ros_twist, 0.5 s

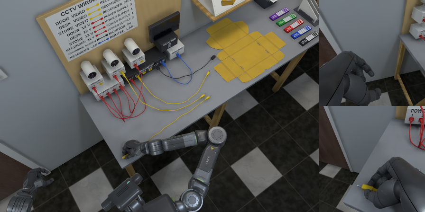R 474 -41 814, -12 63 -76, 98 19 0, 0, tips 16 36 123, 16 57 124, 7 44 66, -10 41 58, -21 39 53. L 465 297 1055, 11 -46 -88, -97 -24 0, 17, tips 15 -25 124, 15 -70 125, 6 -43 74, -10 -40 66, -21 -39 59. Base. Camera -6 -54 2246, 41 -18 -89, -45 -89 -3

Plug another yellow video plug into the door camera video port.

right_twist: {linear: {x: 0.027, y: -0.019, z: 0.187}, angular: {x: 0.02, y: -0.01, z: -0.34}}
right_gripper: {position: 0.000}
right_thumb: {thumb_x: -0.003, thumb_y: -0.026, thumb_z: 0.010}
right_index: {index_x: -0.004, index_y: 0.023, index_z: 0.010}
right_middle: {middle_x: 0.000, middle_y: 0.002, middle_z: -0.004}
right_ring: {ring_x: -0.002, ring_y: 0.002, ring_z: -0.003}
right_little: {little_x: -0.002, little_y: 0.004, little_z: -0.004}
left_twist: {linear: {x: -0.001, y: 0.000, z: 0.000}, angular: {x: 0.00, y: 0.00, z: 0.00}}
left_gripper: {position: 0.016}
left_thumb: {thumb_x: 0.000, thumb_y: 0.000, thumb_z: 0.000}
left_index: {index_x: 0.000, index_y: 0.000, index_z: 0.000}
left_middle: {middle_x: 0.000, middle_y: 0.000, middle_z: 0.000}
left_ring: {ring_x: 0.000, ring_y: 0.000, ring_z: 0.000}
left_little: {little_x: 0.000, little_y: 0.000, little_z: 0.000}
cmd_vel: {linear: {x: 0.000, y: 0.000}, angular: {z: 0.000}}
